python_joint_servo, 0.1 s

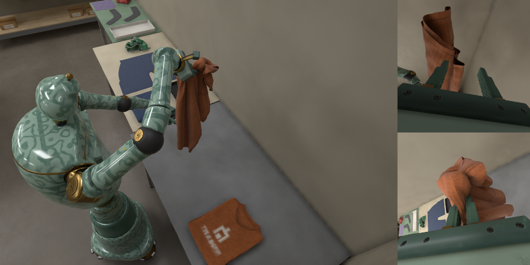R joints 131 14 -93 69 -108 81 -132, 569 -6 1566, 70 30 -65, 1 -91 -42, 11. L joints 57 15 -83 14 -22 105 22, 571 128 1107, 22 -95 21, 97 23 0, 60. Torso joints 516. Base. Camera 177 -745 2193, 32 54 -78, 89 -46 4
right.servo_j([2.286, 0.242, -1.629, 1.211, -1.886, 1.409, -2.303])
right.gripper.move(0.011)
left.servo_j([0.990, 0.256, -1.456, 0.243, -0.389, 1.830, 0.386])
left.gripper.move(0.060)
torso.move(0.516)
base.move(0.000, 0.000, 0.000)

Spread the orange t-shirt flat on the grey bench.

right.servo_j([2.286, 0.244, -1.627, 1.214, -1.886, 1.407, -2.299])
right.gripper.move(0.006)
left.servo_j([0.990, 0.257, -1.456, 0.244, -0.388, 1.829, 0.387])
